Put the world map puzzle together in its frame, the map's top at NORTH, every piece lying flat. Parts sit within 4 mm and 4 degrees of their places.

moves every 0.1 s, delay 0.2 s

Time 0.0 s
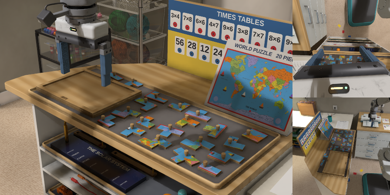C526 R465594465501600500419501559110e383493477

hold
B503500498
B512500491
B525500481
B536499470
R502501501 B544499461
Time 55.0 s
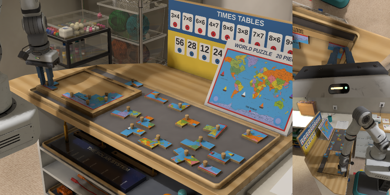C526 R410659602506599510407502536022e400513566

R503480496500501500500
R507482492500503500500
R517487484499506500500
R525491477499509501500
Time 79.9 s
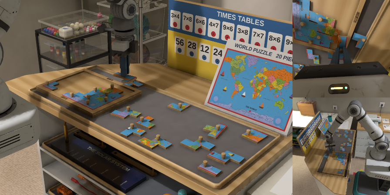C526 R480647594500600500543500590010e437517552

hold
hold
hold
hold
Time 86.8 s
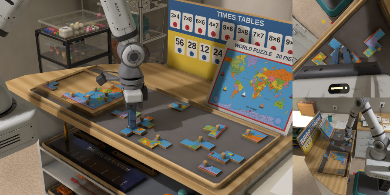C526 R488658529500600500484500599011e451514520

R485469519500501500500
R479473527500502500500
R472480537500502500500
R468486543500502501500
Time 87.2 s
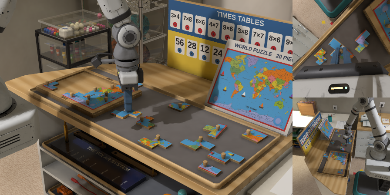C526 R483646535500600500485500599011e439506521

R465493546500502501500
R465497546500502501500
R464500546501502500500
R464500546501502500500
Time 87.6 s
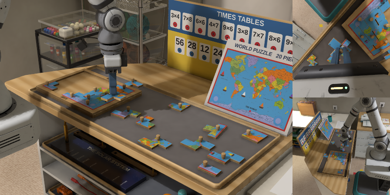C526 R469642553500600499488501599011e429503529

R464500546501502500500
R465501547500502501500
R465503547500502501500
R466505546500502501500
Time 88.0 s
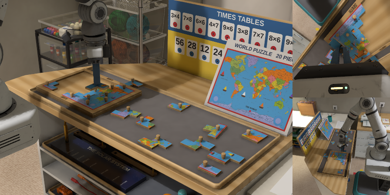C526 R455642572500600500490500600011e422503538

R469508541501502500500
R473511536501502500500
R480513527
R487512518
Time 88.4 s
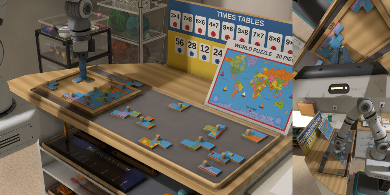C526 R443645588500600499493501600011e417506549

R493508509501501500500
hold
hold
hold
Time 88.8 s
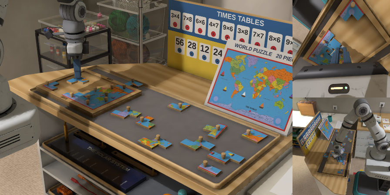C526 R439648593500600500494500600011e416509554

R501509500
R500518500
R500522500
R500519500
R500515500
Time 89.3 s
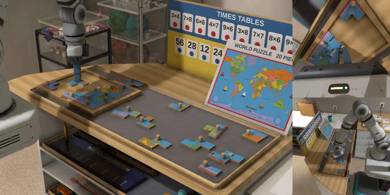C526 R439653593500600500495500600011e419512558

R500511500
R501506499
R501502497
R501500496
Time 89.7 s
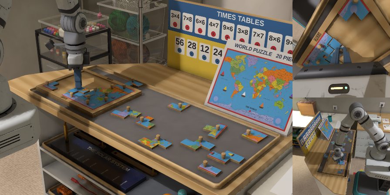C526 R439659594500600500494500600011e421515561

R501500497
R501500498
R501500498
hold
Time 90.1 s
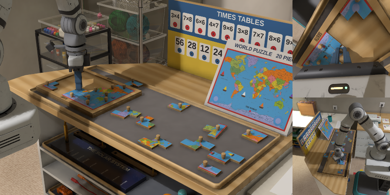C526 R440659592500600500494500600011e421515560

R500500498499500500500
hold
hold
R500500500500500500500
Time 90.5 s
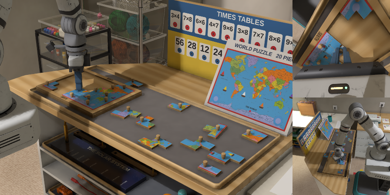C526 R440659592500600500494500600011e421515560

hold
hold
hold
R500500500500500500511
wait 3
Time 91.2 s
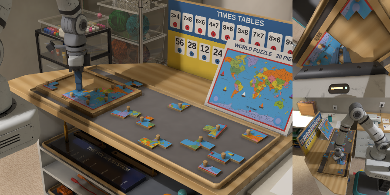C526 R440659592500600500495500600015e421515560

R500499499
R500492499
R500483498
R504479497
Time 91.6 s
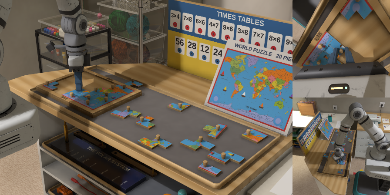C526 R440658592500600500494500600022e421514560

R510481494
R520486489499501500500
R529490484499502500500
R539495478500502500500
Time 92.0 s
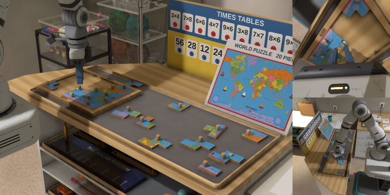C526 R444651590500600500495500600022e420510553

R546498473500502500500
R550500470500502500500
R551500470500502500500
R551500471500502500500
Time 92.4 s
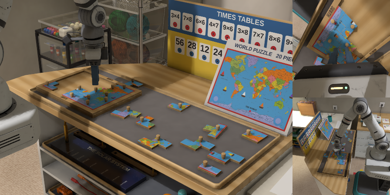C526 R461649580500600500498500600022e429510546

R551500470499502500500
R552500470499502499500
R552500470500502499500
R551501471500502499500
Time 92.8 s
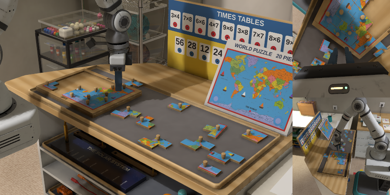C526 R481649567499600500501500600022e440513539

R551500471500502500500
R551500471499502500500
R551500470499502499500
R551500470500502499500
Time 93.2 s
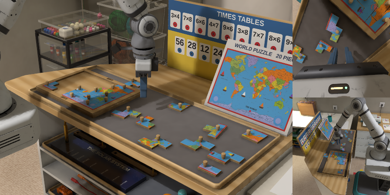C526 R502649556499600500504500600022e450517532

R551500471500502499500
R552500471500502500500
R551500471500502500500
R551501470500502499500
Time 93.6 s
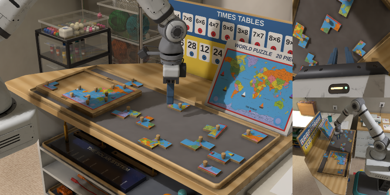C526 R522649543499600500506500600022e460524526

R550501470500502499500
R546503473499502499500
R541505477499503500500
R531506483
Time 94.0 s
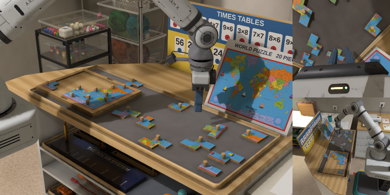C526 R542650531500600500509500600022e470534519

R521506488
R511503494
R504501498500501499500
hold
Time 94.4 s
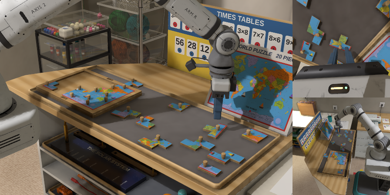C526 R552652526499600500511500599022e476542517

hold
R501507498
R501514497
R500520498
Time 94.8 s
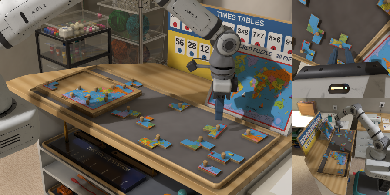C526 R552653526500600500512500599022e476542517

R500519500
R500516500
R500512500
R500506500
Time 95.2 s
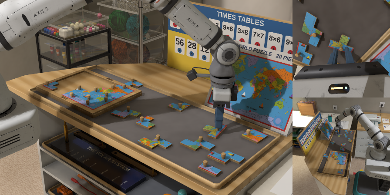C526 R552660525500600500512500599022e478546517

R500502500
hold
R500500499500500500485
hold
hold
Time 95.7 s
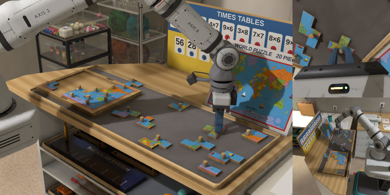C526 R552662525500600500512500599022e479547517

hold
hold
hold
R500494500
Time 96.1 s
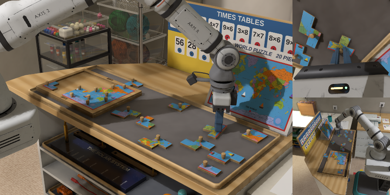C526 R552662525500600500512500599011e479547517

R500485500
R497474502500499500500
R493467506500497500500
R486466513500493500500
R479470520500490500500
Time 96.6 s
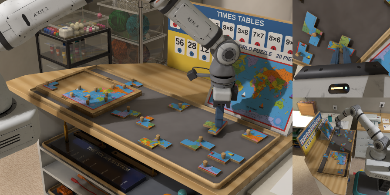C526 R552655526500600500511500599011e475542517

R470477527500488501500
R464483533500486501500
R460489537500485501500
R458494539500485500500
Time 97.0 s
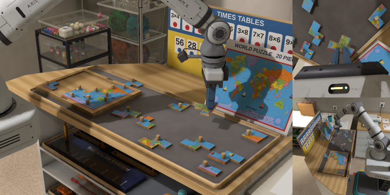C526 R542644534500600500497500600011e467530522

R457498539501486500500
R457500538501486501500
R458500538500486501500
R459500539500486500500
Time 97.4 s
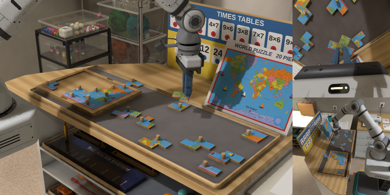C526 R526642550500600500476500597011e457522529

R458500539500485500500
R458500538500485501500
R458499538500486501500
R458499538501486500500
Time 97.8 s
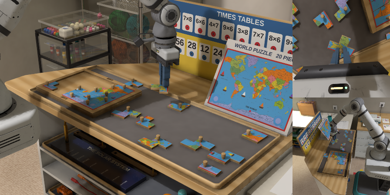C526 R509642566500600499457501590011e449518537

R458500538501486500500
R458500538500485500500
R458500539500485501500
R458500539500486501500
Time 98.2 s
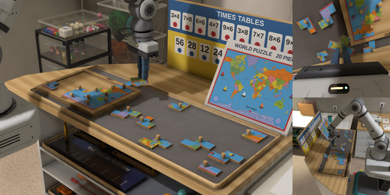C526 R492642581501600500440500580011e440515545

R458499538501486501500
R458499538501486500500
R458499538501485500500
R458500539500485500500
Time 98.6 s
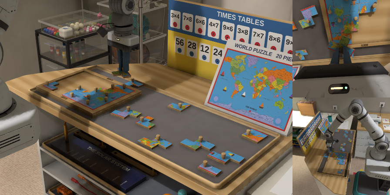C526 R476642597500600500425500566011e432515553

R459501539500486501500
R459503539500486501500
R460506535500486501500
R464510532500485500500
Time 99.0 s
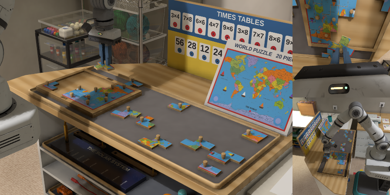C526 R459642613500600500413500550011e423516561

R472512525501487500500
R481512518501490500500
R489509510501494501500
R495504504
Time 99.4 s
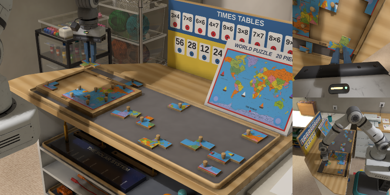C526 R446647625500600500405500533011e418520568

R499501501500499500500
R500499500
hold
R500501500
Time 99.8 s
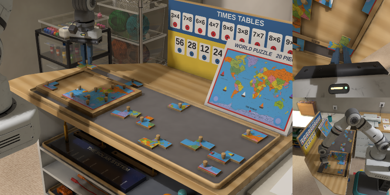C526 R444648627500600500404500529011e418521570

R500509501
R501518502
R501521502
R500519500
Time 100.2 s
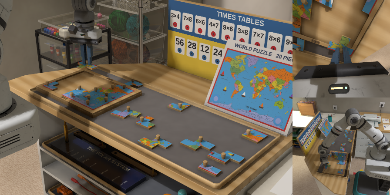C526 R444650627500600500404500529011e419523572

R499515499
R500512499
R501506501
hold
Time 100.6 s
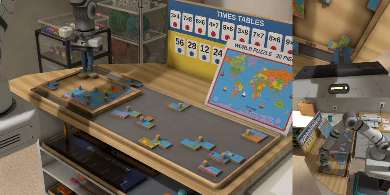C526 R444658627500600500404500529011e420527575

R501500501
hold
hold
hold
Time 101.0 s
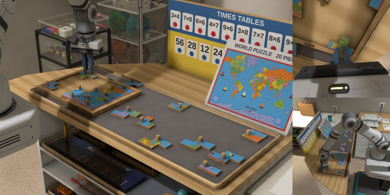C526 R444659628500600500404500529011e420528575

R500500501500500500511
hold
R500500500
hold
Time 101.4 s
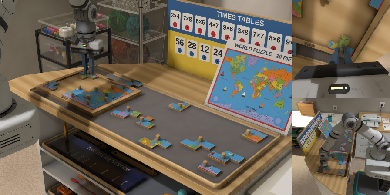C526 R445659628500600500404500529021e420528575

R500498500
R500490500
R500481499
R502478494
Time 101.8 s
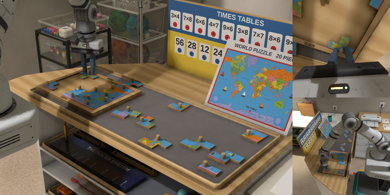C526 R445658628500600500404500529022e420527575

R506482489
R512489480
R518492471
R523496461
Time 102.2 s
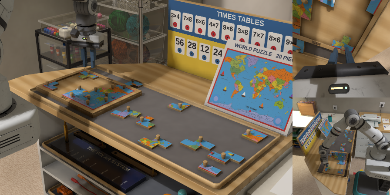C526 R447651624500600500404500529022e420522569

R527498455
R528500451
R529500450
R529500451
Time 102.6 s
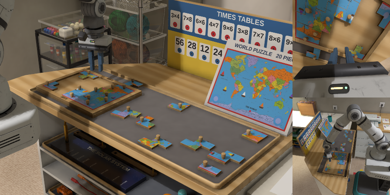C526 R457650606500600500404500529022e426517560

R529500451
R529500451
R529499451
R529500451500499500500
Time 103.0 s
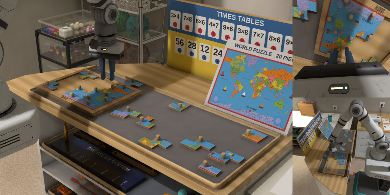C526 R468650587500600500404500529022e433514550

R529500451
R528500451
R529499451
R529500451
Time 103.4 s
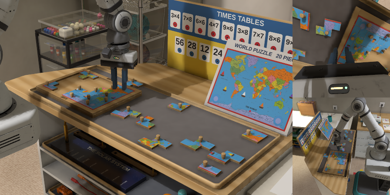C526 R480650567500600501404499528022e439512539

R528502451
R525504456
R522506463
R517506473
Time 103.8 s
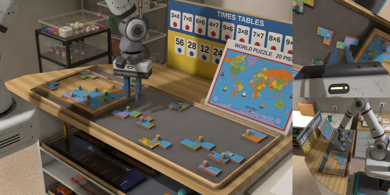C526 R490650547500600500404499528022e446513529

R512505482
R506503491
hold
hold
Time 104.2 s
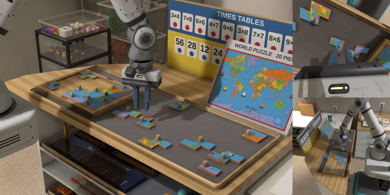C526 R496653539500600500404500528022e450514525

R499500500
hold
R499503500
R499508500
R499515500
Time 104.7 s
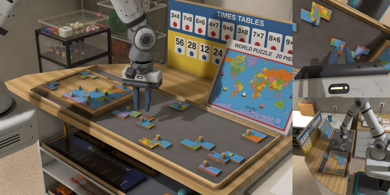C526 R496653539500600500404500528022e450515525

R499519500
R499518500
R500514500
R500509500
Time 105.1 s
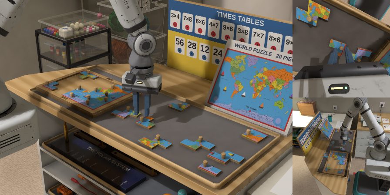C526 R495659539500600500404500528022e454519526

hold
hold
hold
R500500499500500500485
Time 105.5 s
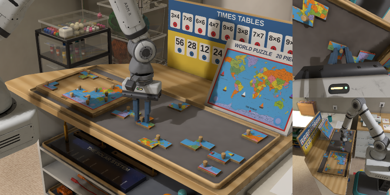C526 R495662539500600500404500528022e456520527

hold
hold
hold
hold
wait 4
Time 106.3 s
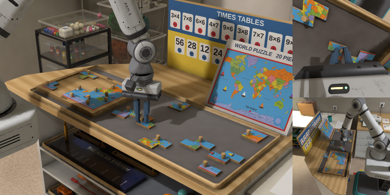C526 R495662539500600500404500528011e456520527

hold
R500494500
R500485500
R498474503
R494467507
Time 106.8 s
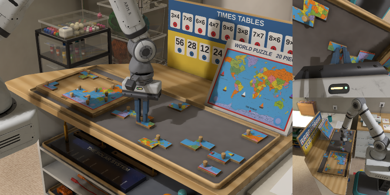C526 R495660539500600500404500528011e454519526

R488467514
R481471523500501500500
R474477532
R468482540
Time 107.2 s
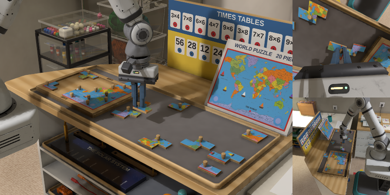C526 R491647544500600500404500529011e444510526

R465489544
R463495545
R462499545
R462500546501501501500
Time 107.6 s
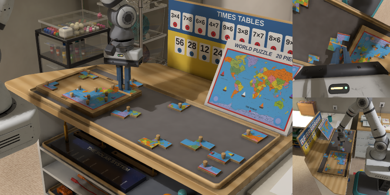C526 R478642561501600499404501529011e433507533

R463501546
R463501546500501500500
R463500546
R462500546
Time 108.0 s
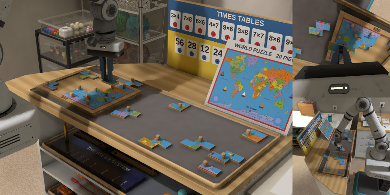C526 R463642579500600500405500530011e426507543

R463500546
R463501546501501501500
R463501546
R463503546
